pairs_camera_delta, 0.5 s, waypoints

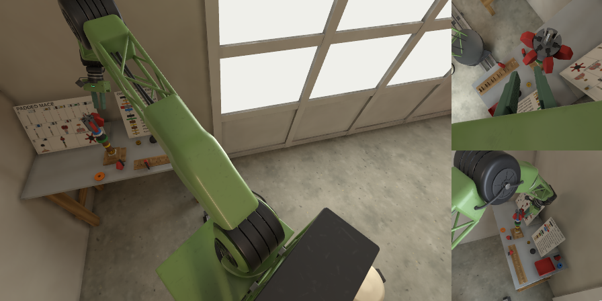R -629 -208 1044, -10 91 40, -98 -15 11, 28. Base. Camera 1066, 0 -60 -80

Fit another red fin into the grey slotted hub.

position x=+110 y=+114 z=+30 rotation rx=+0.2 ry=-13.8 rz=-18.8 grip=+3 | base forward=+0 left=+0 turn_left=+0.0
